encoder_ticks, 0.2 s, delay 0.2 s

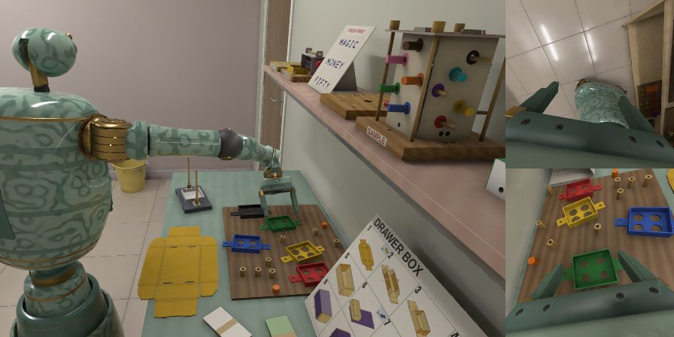R joints 91 49 -117 47 120 -119 1, 443 -605 864, -54 -45 -71, -64 77 -1, 100. L joints 7 -3 -9 111 51 -142 63, 371 179 725, 0 0 -100, 0 -100 0, 110. Torso joints 297. Base. Camera -586 -897 1482, 85 34 -40, 38 -92 4
3087,2602,717,2580,3416,689,2063,100,2126,2011,1942,3314,2633,437,2766,110,297,0,0,2048

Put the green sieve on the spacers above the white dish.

3028,2566,732,2510,3391,740,2014,93,2126,2011,1942,3314,2633,437,2766,110,297,0,0,2048
